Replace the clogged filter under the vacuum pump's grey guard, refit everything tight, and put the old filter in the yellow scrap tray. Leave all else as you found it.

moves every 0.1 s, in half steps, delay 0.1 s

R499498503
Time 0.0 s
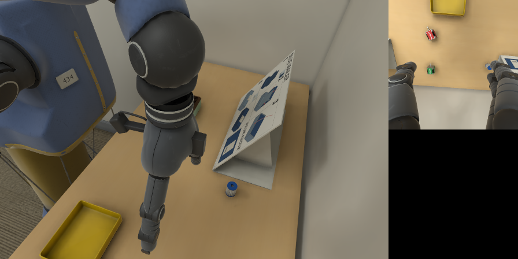C544 R490597315500600500531500595152t500408677i515590678m485590678e383496287

B498503503
B493509510
R498494507 B486518519
B478527529
B472535538
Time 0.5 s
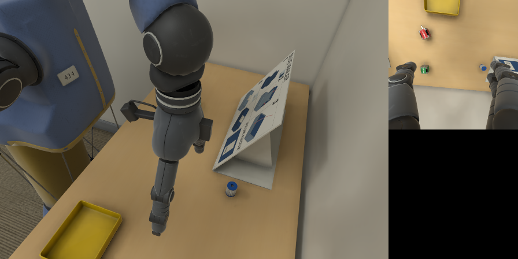C544 R493598326500600501527499596152t500408677i515590678m485590678e386496292

B467542545
B462547550
B459550554
B458551556
B458551556
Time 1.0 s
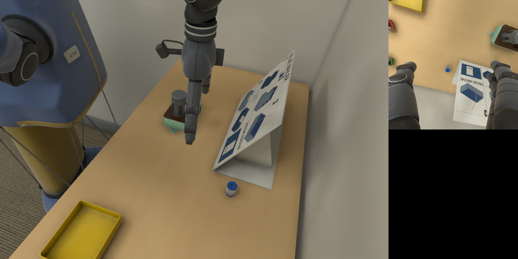C544 R500597379500600500510500600152t500408677i515590678m485590678e400496324

B460548553
B462546550
B467540543
B474533536
B481525527
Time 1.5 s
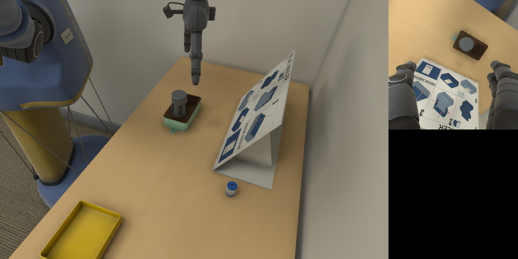C544 R497597432500600500492500600152t500408677i515590678m485590678e410496361

B487517517
hold
hold
hold
hold
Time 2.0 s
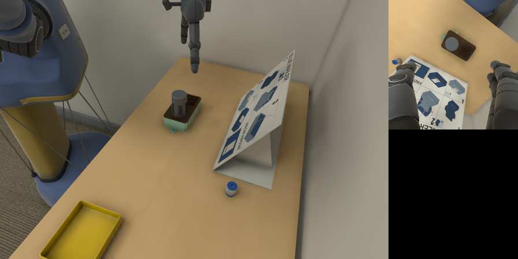C544 R496598443500600500487500599152t500408677i515590678m485590678e412496372

hold
hold
hold
hold
hold
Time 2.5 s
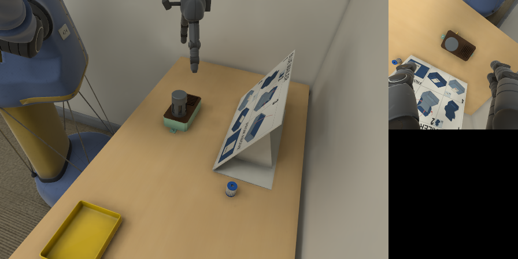C544 R496597444500600500487500599152t500408677i515590678m485590678e411496372

hold
R482502498t500504500i500496500m500496500
R468512495t500512500i500488500m500488500
R462542491t500512500i500489500m500489500
R465572492t500510499i500490499m500490499
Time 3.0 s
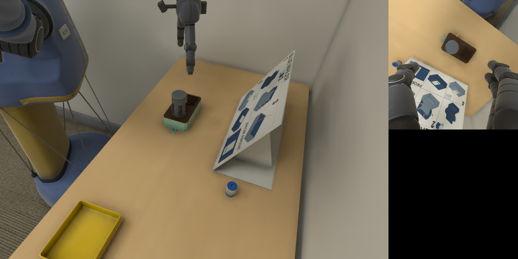C544 R492600442500600500487500599142t500417677i515581679m485581679e410497370

R476588494t500507499i500490499m500490499
R487584499t500506500i500489500m500489500
R492570501t500506500i500488500m500488500e528540479
R494550502t500507500i500488500m500488500
R496534501t500507500i500488500m500488500
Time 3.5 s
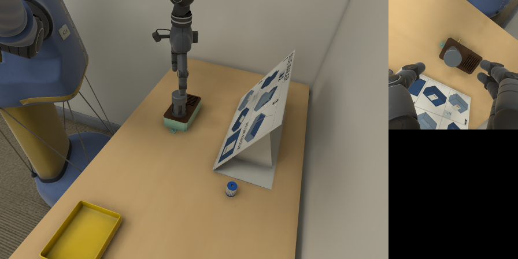C544 R488621441499600500487500599113t500429677i515564678m485564678e414506363

R496520501t500508500i500488500m500488500
R499508503t500508500i500488500m500488500
R499500503t500509500i500488500m500488500
Rt500509500i500495500m500495500
Rt500510500i500495500m500495500
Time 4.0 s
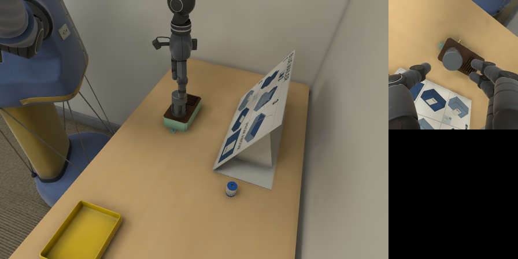C544 R487625441500600500487500599082t500441677i515546678m485546678e416509362

Rt500510500
Rt500500499i500499500m500499500
R497496503t500506499i500493499m500493499
R495494504t500505500i500499500m500499500
hold
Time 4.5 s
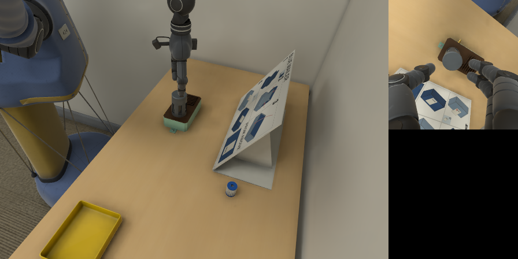C544 R487625441500600500487500599067t500451676i515541678m485541678e416509362

Rt500503500i500499500m500499500
Rt500502500i500501500m500501500
hold
R497502499
R494514496
R493530494
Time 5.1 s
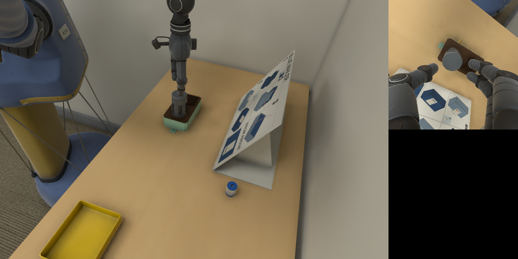C544 R487626441500600500487500599063t500456676i515542678m485542678e416509362

R494546496
R495550498
R496544501
R498532501499500498500
R498520501
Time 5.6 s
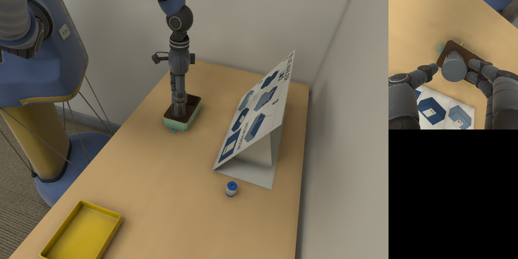C544 R486638440500600500487500599063t500456676i515542678m485542678e420513361

R497510503t500507500i500493500m500493500
R497504503t500512500i500488500m500488500
Rt500512500i500488500m500488500
Rt500502500i500499500m500498500
Rt500506498i500497499m500496499
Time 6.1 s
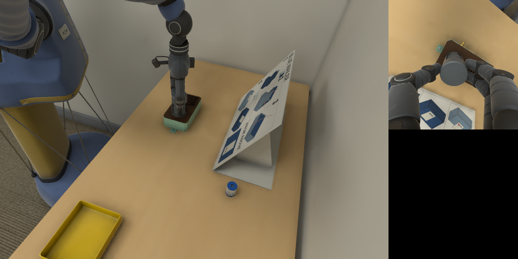C544 R486640440500600500487500599048t500464677i515533678m485535678e421515360

Rt500512496i500493497m500491497
Rt500513496i500491497m500490497
R498488501t500515496i500489497m500487497e498506494
R496468501i500489498e490498495
R497438503e478484498
R497404503e465470505
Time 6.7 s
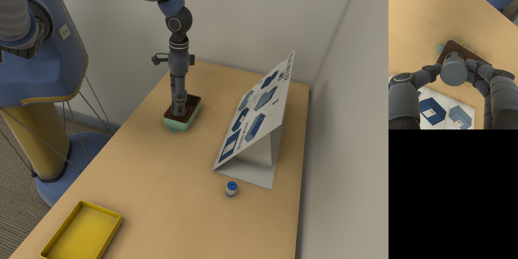C544 R486636440500600500487500599046t500466676i515533677m485534678e420514360

R496390500
R487396494
R468424478
R440464454
R418506437e434550427
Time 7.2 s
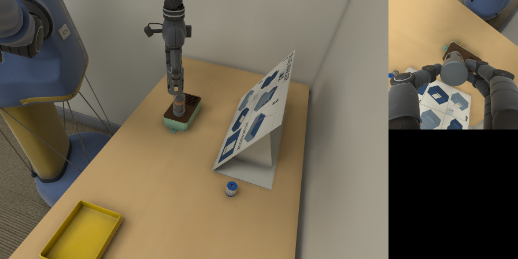C544 R482613436501600500487500599046t500466676i515533678m485534678e407506359

R415542434e443574419
R427574444e452564437
R447598462e463520476
R464606477e488510490
R476602488
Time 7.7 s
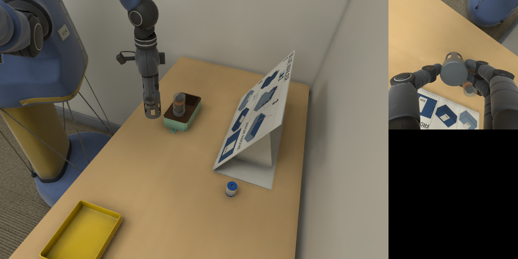C544 R464631421501600500487500599046t500466676i515533678m485534678e392518343

R487590494
R494570496
R498544501
R497526503
R495514504t500508499i500494499m500493499
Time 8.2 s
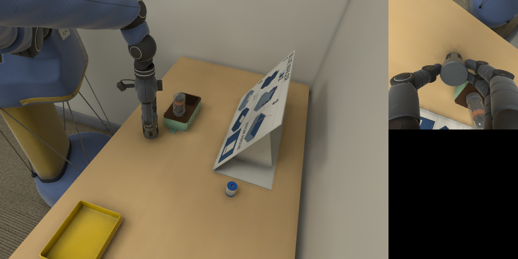C544 R462651420500600500488500599046t500466676i515533678m485534678e398525341

Rt500501500i500499500m500499500
R498496501t500499500i500501500m500501500
Rt500498500i500503500m500503500
Rt500497500i500504500m500504500
Rt500494500i500507500m500506500
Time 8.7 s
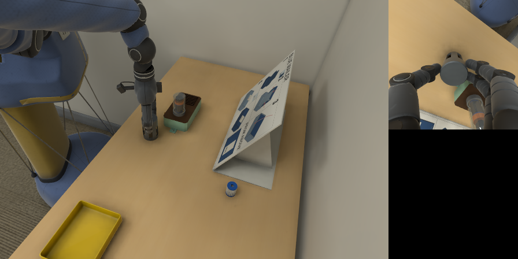C544 R462652420500600500487500599051t500463676i515535678m485537678e399526341

Rt500494500i500506500
hold
Ri500502500
Rt500499500
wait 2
R499476503500502500500
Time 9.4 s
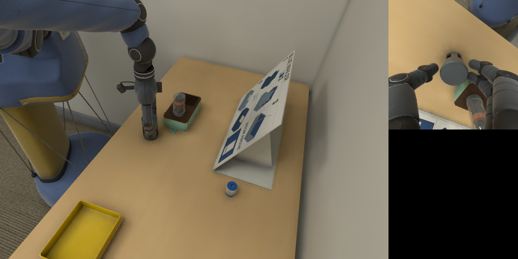C544 R462652420500600500487500599063t500457676i515542678m485542678e399526341

R499452503500510500500
R502422506500542500500
R506402511500578500500t500502500i500498500m500498500
R525406527500594500500i500499500m500499500
R546428542501594502500t500506499i500495499m500495499
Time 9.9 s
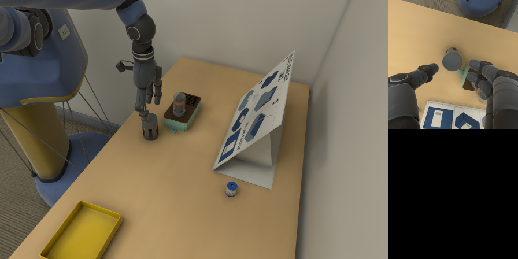C544 R463634421501600500526499596062t500457676i515541678m485541678e393519343

R563450553499592503500t500501500i500500501m500499500
R570472559500588500500t500505500i500496500m500495500e568466555
R570488561500586500500t500501501i500499501m500499501e572482550
R560514552502584499500t500503500i500497500m500497500
R546540542501582497500t500499500i500499500m500501500
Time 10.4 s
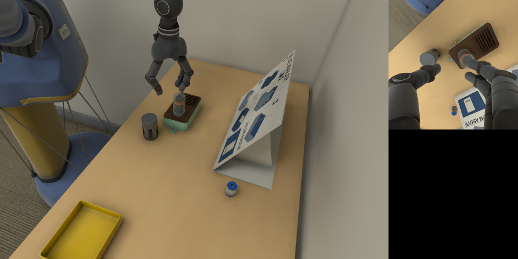C544 R481626436499600499589501545053t500462677i515538678m485537678e407506359

R527556526501568497500
R508560510501546497500m500501500
R498548501501526497500
R496532500
R496516501i500501500
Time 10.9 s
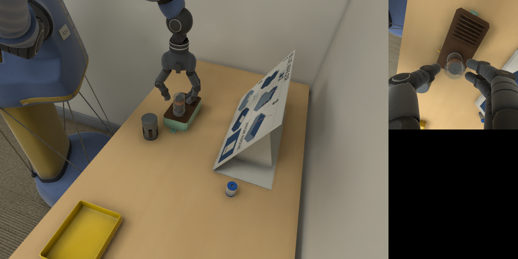C544 R486640440499600500600501500054t500461676i515537678m485538678e420510364

hold
hold
R497496503t500501500i500498500m500499500
R498496505499502498500t500510500i500490500m500490500
Rt500512500i500488500m500488500
R499498503t500510500i500489500m500489500
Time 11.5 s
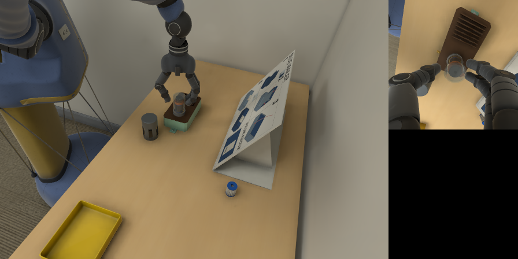C544 R486642441500600500600500500049t500464676i515535678m485535678e421511363

R498498501t500502499i500498499m500497499
R496498501500494500500t500511495i500491496m500491496
R496498500500470500500t500520491i500484494m500484494
R497498499500442500500t500521492i500483494m500483494
R498496501500420500500t500523492i500480494m500479494
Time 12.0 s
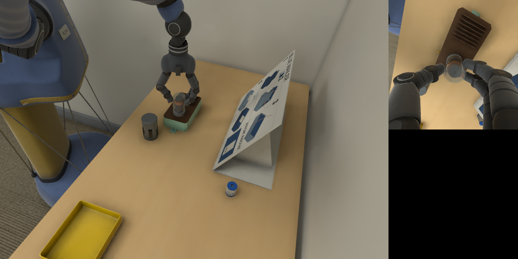C544 R486642441500600500600500509036t500472675i515530678m485531677e421511363

R500496500500408500500e500498500
R500496500500404500500
R500496500500402500500
R500496500498402501500
R501496502498402501500
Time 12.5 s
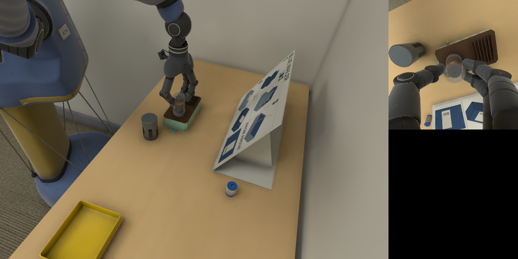C544 R486642440500600500562500579035t500471675i515528677m485530677e420509365

R501496502500404500500
R501496502500404500500e498498501
R501496502500404500500
R501496504500404500500
R500496504500402500500
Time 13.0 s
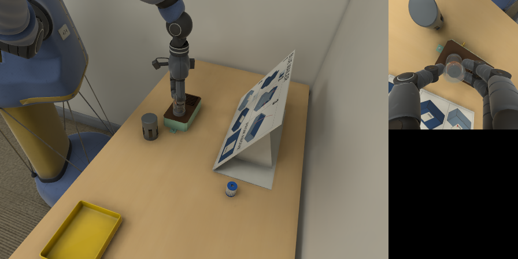C544 R486642440500600500477500597035t500471676i515528677m485529677e419505368

R500496504500404500500
R500496504500404500500
R500496506500404500500
R498496507500402500500
R498496507500404500500
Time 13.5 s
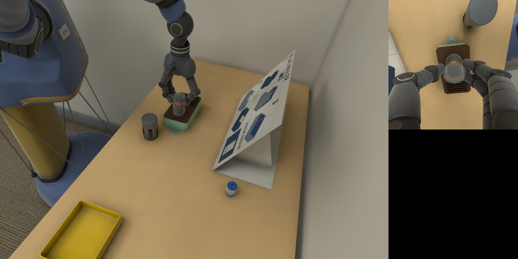C544 R487642440500600500409500542035t500471676i515528677m485529677e419501372

R498496507500404500500e498494505
R497496508500404500500
R496496506500404500500
R496496506500404500500
R494496507500404500500
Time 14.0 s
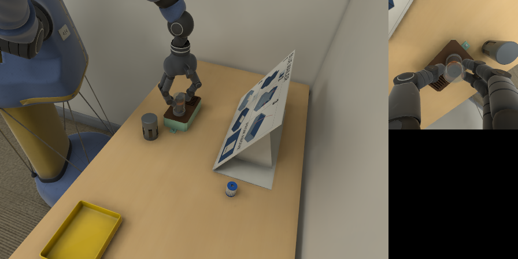C544 R487642441500600500411500455035t500471676i515528677m485529677e418497376

R494496507500404500500
R493496505500404500500
R493496505500402500500
R493496503500406500500e501496502
R493496503500410500500e506520476
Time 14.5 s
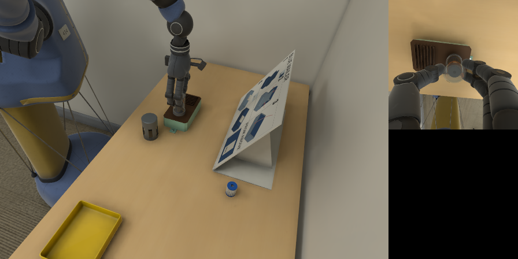C544 R487642441500600500480500402035t500471676i515528677m485530678e416493380

R493496503500410500500e506522476
R494496500500408500500e500506494
R494496502498406501500e501500502
R494496500498414501500e507528474
R494496500500428500500t500518494i500486496m500485496e514554446
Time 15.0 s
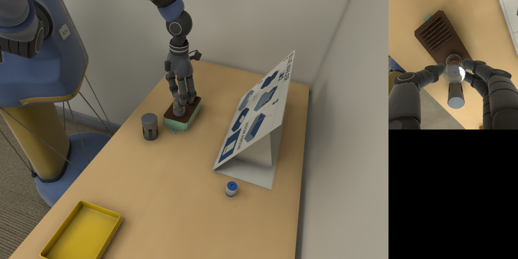C544 R486641441500600500561500421035t500472676i515528678m485530678e417494378

R496498500500456500500t500506498i500495499m500495499e515552449
R496498501500488500500t500499500i500501500m500501500e514542465
R496498501498528501500t500498500i500502500m500502500e514540469
R496498501500560500500t500497500i500503500m500503500e514542469
R499498503500582500500t500496500i500503500m500503500e521566454
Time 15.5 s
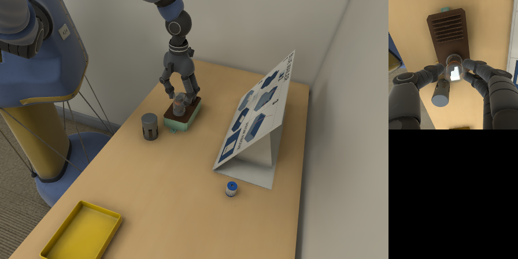C544 R486641441500600500580500440039t500470676i515531678m485532678e419505368

R499498503500592500500t500495500i500505500m500504500e522566457
R500500500500596500500t500496501i500505500m500502500
R499496503500596500500i500503500
R500496504500594500500t500498500e507516491
R501498502500594500500t500499500i500499500
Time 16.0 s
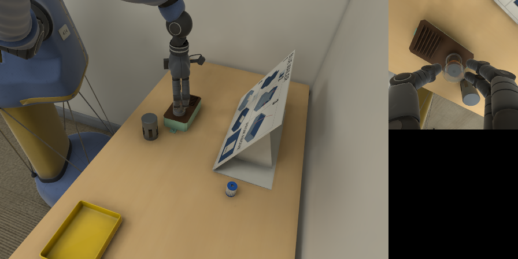C544 R486641441500600500509500400050t500464677i515537678m485536678e423515361

R500498500500594500500
R500496500500596500500e503516490
R498496501500594500500
R500498500500596500500e505518490
R500498500500594500500
